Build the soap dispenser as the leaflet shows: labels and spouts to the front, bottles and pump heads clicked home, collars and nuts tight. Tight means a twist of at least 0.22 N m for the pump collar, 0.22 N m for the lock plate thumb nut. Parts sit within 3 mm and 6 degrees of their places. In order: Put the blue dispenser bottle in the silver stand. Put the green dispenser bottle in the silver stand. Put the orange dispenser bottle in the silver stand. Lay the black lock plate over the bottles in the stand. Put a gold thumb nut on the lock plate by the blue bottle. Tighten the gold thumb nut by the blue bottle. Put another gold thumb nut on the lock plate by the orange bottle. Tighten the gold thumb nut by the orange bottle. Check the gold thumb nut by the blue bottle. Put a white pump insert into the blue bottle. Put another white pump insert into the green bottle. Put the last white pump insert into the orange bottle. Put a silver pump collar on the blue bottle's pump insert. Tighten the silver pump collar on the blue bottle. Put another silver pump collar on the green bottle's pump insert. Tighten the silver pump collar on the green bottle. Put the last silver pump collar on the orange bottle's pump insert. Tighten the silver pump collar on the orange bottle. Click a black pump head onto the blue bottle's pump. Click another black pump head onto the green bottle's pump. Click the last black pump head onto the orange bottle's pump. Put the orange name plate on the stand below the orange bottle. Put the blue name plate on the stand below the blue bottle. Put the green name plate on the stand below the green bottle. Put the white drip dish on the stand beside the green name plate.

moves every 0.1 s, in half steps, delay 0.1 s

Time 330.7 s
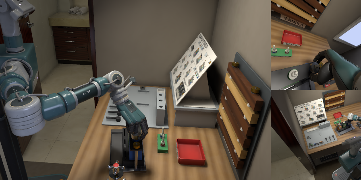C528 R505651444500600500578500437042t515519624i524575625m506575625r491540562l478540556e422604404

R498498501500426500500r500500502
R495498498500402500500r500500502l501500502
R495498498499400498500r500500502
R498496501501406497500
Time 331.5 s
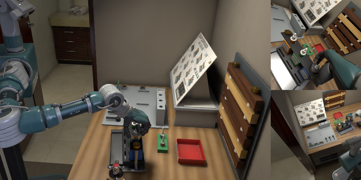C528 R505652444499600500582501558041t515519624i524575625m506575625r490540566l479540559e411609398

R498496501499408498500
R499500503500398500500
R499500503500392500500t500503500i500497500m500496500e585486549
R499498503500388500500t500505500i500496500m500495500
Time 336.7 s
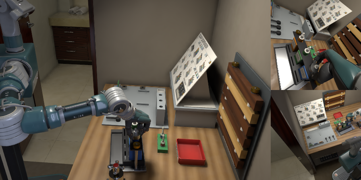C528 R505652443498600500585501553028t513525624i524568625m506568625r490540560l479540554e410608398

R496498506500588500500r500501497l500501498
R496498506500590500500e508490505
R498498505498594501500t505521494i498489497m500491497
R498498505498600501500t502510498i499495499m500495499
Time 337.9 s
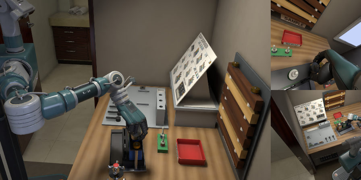C528 R505652444500600500578500438039t514520624i524573625m506574625r491540560l478540554e422603404

R498500501m500501500r500500502l500500502
Rm500499500r500500502
hold
R497498503r499500503l501499503
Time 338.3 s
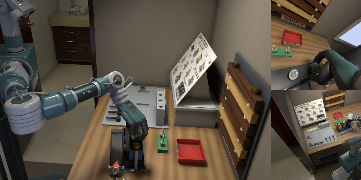C528 R505652444500600500578500438041t515519624i524574626m506575625r491540564l478540557e422603404

hold
R497498503500490500500l500500502
R498498501500450500500l500500501
R496498500500410500500
R495498498499400498500
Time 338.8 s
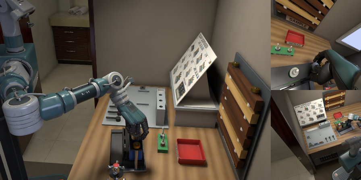C528 R506652444499600500587501451041t515519624i524574626m506575625r490540566l478539559e419604402

R497498499501402497500
R500498500502406499500
R500496500501412497500
R498496501501414497500
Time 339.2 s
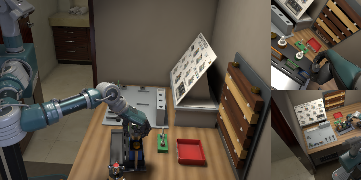C528 R505653444498600500598502521041t515519624i524574626m506575625r490540566l478539560e410608397

R498498501499412498500e519490510
R499498503499410498500
R499496503500406500500
R498500501500398500500
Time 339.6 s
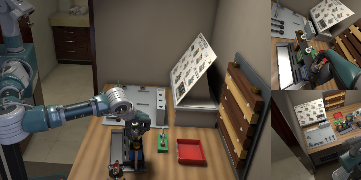C528 R505652443499600499565501576041t515519624i524574626m506575625r490540566l478539560e414607399

R499500503502392499500t500505500i500494500m500496500
R497498503502388499500e594486567
R497498503500412500500i500494500m500496500
R497496503500458500500t500504500i500496500m500496500
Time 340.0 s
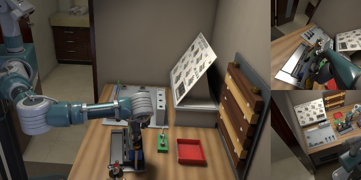C528 R506652444499600500484500599033t515522624i524569626m506571625r490540566l478539560e434604412

R494498502t500499500i500499500m500496500
Rt500501500i499498500m500499501
R496498501497524499500t501509498i499494498m500498499r500501499l500500499
R499500503497568499500t502519496i499490498m500494498r500500497l501500497
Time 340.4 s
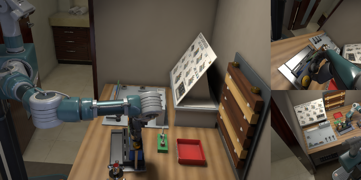C528 R505652443499600500474499597032t515521625i524568626m506569625r490540566l478539560e435604413

R496498500500600500500t502524493i499488496m500491496
R494498500500608500500i498489497r500500497l501501497
R497498503500604500500t503523493i498487496m500489496r500500497l501501497
R498498505500598500500t504522494
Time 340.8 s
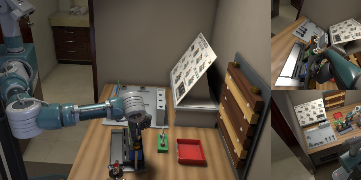C528 R505653443498600499545501590028t513525624i524566625m506568625r490540563l479540556e417607401

R497498503499592498500t505522494r500500497l500500498e449502479
R497498503499590498500
R497498503500588500500i497488497r500501497l500500498
R497498503500588500500
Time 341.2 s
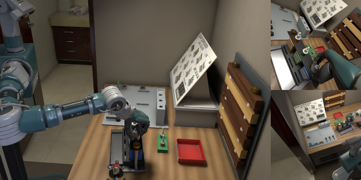C528 R505653444499600500591501541028t514524624i525566625m507568625r490540559l479540554e409608397

R497498503500590500500
R497498503500594500500t504518495i498490497m499492497r500501499l500501499
R497500503499602503500t502507499i500496499m500497499r500500499
R498500505499604503500t500499500i501500500m500501500r500500501l500500501e571468540
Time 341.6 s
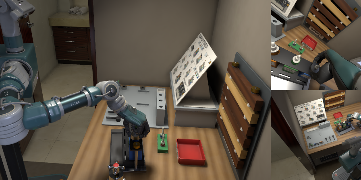C528 R505652444500600501597500474028t514524624i524567626m506568625r490541558l478541552e415605400

R498498505498570501500i500501500l500499501
R497498503498528501500t500498500i500502500m500501500
Rt500497500i500503500m500501500
R496500500499496503500t500495500i500506500m500504500l501500501
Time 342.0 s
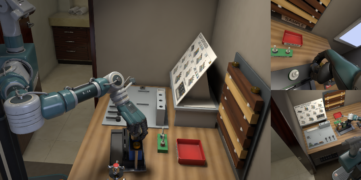C528 R506652444500600500578500438032t514523624i524568626m507571625r490541559l478540553e422602404

R496500501498458501500t501496500i499506500m500505500r500499503l501500502
R496500501500416500500t501498500r500498503
R495498498500400500500m500501500r500498503
R497496499499402498500t501500500m500499500r500500502l500500502
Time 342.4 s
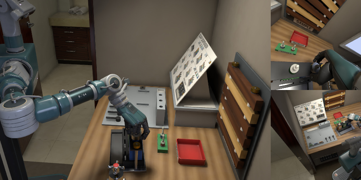C528 R505653444499600500596501473042t514519624i524575626m507576625r490539561l479540555e413606399

R499498503499406498500r500500502
R501498502501410497500r500500502
R500498500502412499500r500500502l500500502
R497498499502414499500e516490509
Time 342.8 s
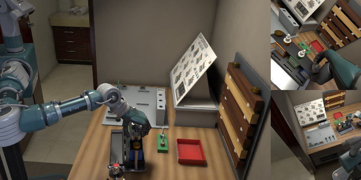C528 R505653444499600500591501541042t515518624i524575626m507575625r490539564l478540557e410608398

R498498501501414497500r500501501l500500502
R498496501499410498500r500501501
R498500501500402500500
R499498503500394500500t500503500i500495500m500496500l501499501
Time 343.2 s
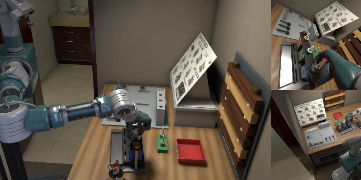C528 R505653443499600499547501588042t515518624i524575626m507575625r490540565l478540559e420606402

R500498504499390498500t500505500i500494500m500495500r500500501
R498498505501402497500i500494500m500495500e584488564
R497498503500442500500t500504500i500495500m500495500
Rt500499500i500498500m500498500
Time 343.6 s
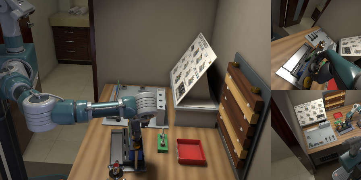C528 R506653444499600500482500598034t515522624i524569626m507571625r490540566l479539560e433604412

Rt501509499i499495499m500497499r500501498l500500499
R494498500500514500500t501517496i499491497m499494497r500500497l500500497
R496500501500556500500t502523494i499488497m499492497
R496500501498594501500i499489497r500500497l501500497
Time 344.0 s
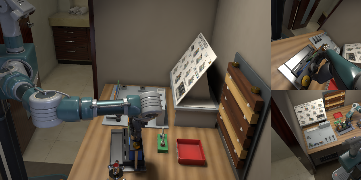C528 R506653444499600500482500598029t514524624i524568625m506567624r490540564l479539558e431604410

R494498500500608500500t504522494i498487496m500491497r500500497l501501497
R494498502500606500500m500490497r500500497
R497498503500598500500r500500497l500500498
R498498505500592500500r500500497l500500498e448504477
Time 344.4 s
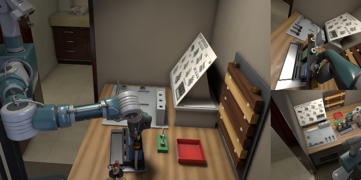C528 R505653443498600499555502583028t513524624i524567625m506567624r491540561l479540554e414607400

R496498506499588498500
R496498506499586498500
R496498506500588500500t506523494m500491497r499501498l500501499
R496500506500590500500
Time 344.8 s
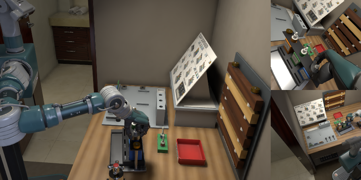C528 R505653443499600500592501540028t513524624i524567625m506567624r491540558l479540553e409608397

R496500506500592500500
R496498506500574500500r500502499l500501499
R498498507499536498500
hold
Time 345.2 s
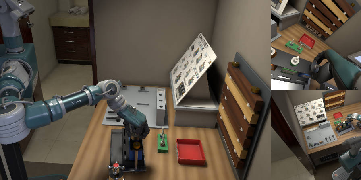C528 R505653443499600501598501479028t513524624i524567625m506567624r490541557l479541552e413606399

hold
R498498507499524503500t507526492i498485496m499489496r500501499e516484509
R497498508499546503500t507528490i498484495m499488495
R498498507498556501500i498483495
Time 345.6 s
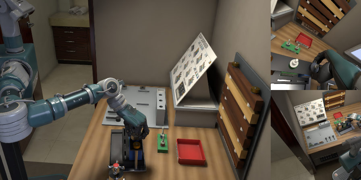C528 R505653443500600500595501468028t514525624i524567625m506567624r490542556l478541551e415605400

R498498507500552500500
R498498507500532500500
R498498507500512500500
hold
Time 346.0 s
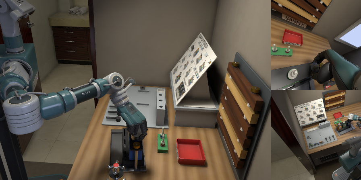C528 R505653443500600500579500438027t514525624i524568625m505567624r490543556l478541551e422602404

Rt506525492i498483495m500489496
Rt504519495i498488497m500491498
Rt501507499i499496499m500497499
Rt500499500i500501500m500501500
Rt500499500
R498498505t501498500i500501500m500501500
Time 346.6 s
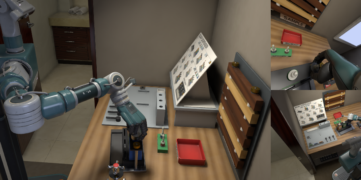C528 R505653443500600500578500437031t514524624i524570626m505569625r490543556l478541551e422602404

Rt501498500i500502500m500501500
R497498503t501495500i500505500m500505500r500499501l500499501
Rm501506500r500499502l501498503
Rm501506500r500498506l500498505
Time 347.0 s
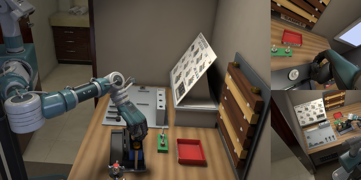C528 R505653444499600500578500438036t515521624i524572626m505572625r490543556l478541551e422602404

Rt500499500m501502500r500499504
Rm500499500
Rr500498503l501500502
Ri500499499r500498503
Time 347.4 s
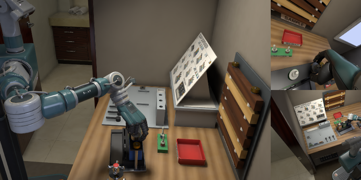C528 R505653444499600500578500438042t515518624i524575626m506576625r490541561l478539556e422602404

Rr500499503l501500502
Rl500500502
Rr500501502
R496498501500492500500
R496498501500454500500l500500501
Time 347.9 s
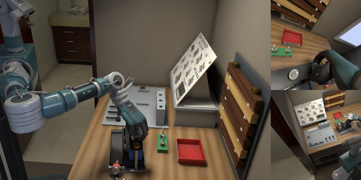C528 R505653444499600500578500438041t515518624i524574625m506575625r490539565l479539559e422602404

R496498501500414500500
R496498500499400498500
R497498499499402498500
R501498502501406497500
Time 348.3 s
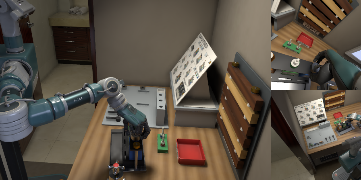C528 R505653444499600499600501493041t515518624i524574625m506575625r490540566l478539560e411607398

R501498502501410497500e485504495
R498498501502414499500t500502500i500498500m500498500
R498496501502414499500t500505500i500496500m500495500
R498498501501412497500
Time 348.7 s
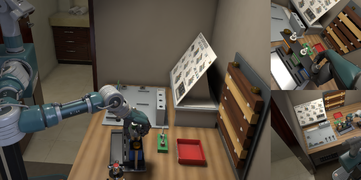C528 R505653444498600500587502549041t515519624i524574625m506575625r490540566l478539560e410608398

R499498503501428497500t500504500i500497500m500495500
R497498503499464498500t500504500i500496500m500495500
R497498503500490500500t500499500
R496498501500498500500i500497501m500501500
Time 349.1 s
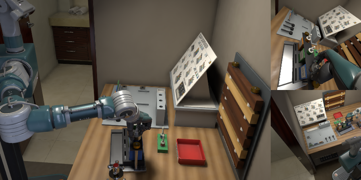C528 R505653444499600500554500584032t515522625i524569625m506569625r490540566l478539560e416607400

Rt501511498i499498499m500495498l500500499
Rt502524494i499493498m500491496r500500497l501500497
R497498503500512500500t502526493i499491497m500489496
R497498503500534500500t501520494r500500497e482498492
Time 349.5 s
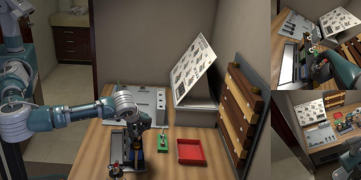C528 R505653444499600500554500584029t516524624i524568625m506569625r490540565l479539559e416607400

R496498501500550500500t501521494i498490497m500488496r500500497l501500498
R496498501500554500500l501500498
R497498503500544500500r500500497l500500498
R499498503500524500500t502521494r499500497l500500498
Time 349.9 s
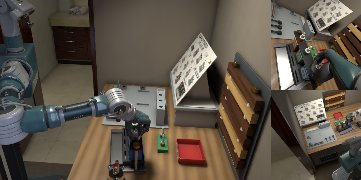C528 R505653444499600500577501564028t515525624i524567625m506568625r491540561l480539555e411607398

hold
Ri499491498r500501498l500501498
hold
R496498501499510498500
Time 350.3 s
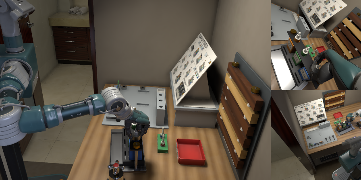C528 R505653444499600500583501555028t515525624i524567625m506568625r490540558l479540553e410607398

R496498501500532500500r499501499l500501499
R497498503500550500500
R497498503498556501500
R497496503500546500500t503521494m499488496r500501499l500501499
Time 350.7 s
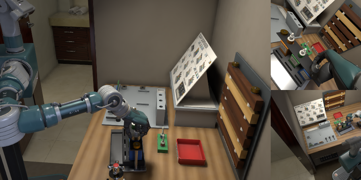C528 R505653444500600500595500532028t515525624i524567625m507568625r490541557l478541552e409608397

R497496503500524500500t503524493i498489497m499486495
Rt504527491i498488496m499485494r500502499
Rt503524493i498489497m500487495
Rt503527491i498488496m500485494
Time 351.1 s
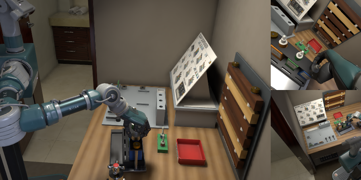C528 R505653444500600500599500516028t515525624i524567625m506568625r490543556l478542551e409608397

Rt504529490i498486496m500484494
Rt503523493i499490497m500487495
R494496502t503520494i499491498m500488496
hold
Rt503521494
R494496502t503523493i498489497m499486495
Rt503525492i498487496m499485494
R494496502500502500500t503526492m500484494
R496496501500522500500t503525492
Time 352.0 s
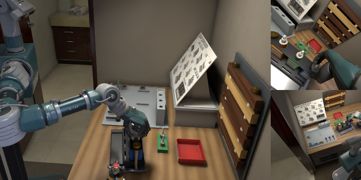C528 R505653444500600500599500516027t515526624i524567625m505569625r490543556l478542551e409608397

R496496501500544500500m500485494
R497496503501554502500t503524492i498488496e521482511
R497496503501554502500
R496496501498536501500i498489497
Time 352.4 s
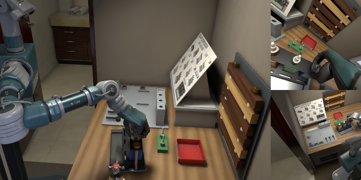C528 R505653444499600500599501486027t513526624i524567625m506569625r490543556l478542551e411606398

R496496500498516501500t506524492
R496496500t507525492
R496496500500502500500i498488496m499483493
R496496500500504500500
